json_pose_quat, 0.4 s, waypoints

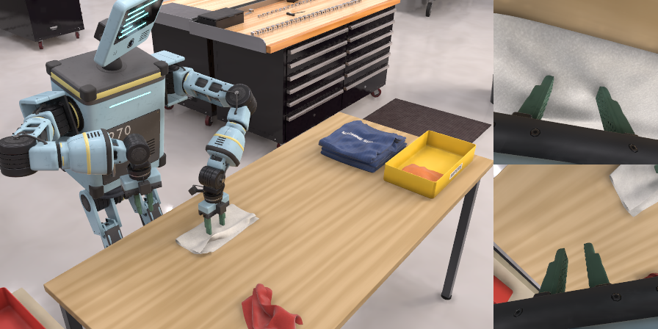R 417 -202 240, -1 0 -100, 34 94 0, 24. L 425 74 15, 1 0 -100, -4 100 0, 58. Base. Camera 1522 -909 1138, -59 62 -51, 73 68 -2
{"right": {"position": [0.417, -0.202, 0.240], "rotation": [0.005, -0.172, -0.985, 0.001], "gripper": 0.024}, "left": {"position": [0.425, 0.074, 0.015], "rotation": [0.004, -0.021, 1.000, -0.001], "gripper": 0.058}, "base": [0.000, 0.000, 0.000]}

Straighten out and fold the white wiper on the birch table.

{"right": {"position": [0.417, -0.203, 0.240]}, "left": {"position": [0.425, 0.074, 0.012], "rotation": [0.002, -0.017, 1.000, 0.003]}}
